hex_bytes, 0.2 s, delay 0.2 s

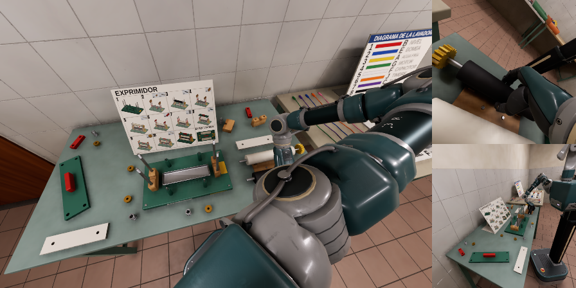R 276 571 272, 0 100 0, 23 0 -97, 45, tips 15 17 125, 24 77 125, 6 77 126, -10 41 66, -21 39 60. Base. Head -44 53. Camera 603, 0 80 60, 100 0 0

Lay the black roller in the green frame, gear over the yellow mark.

7FE801727800800800B8881B90B7A57F37767DA7F47777CE8008007F380D8007E4800800800800800
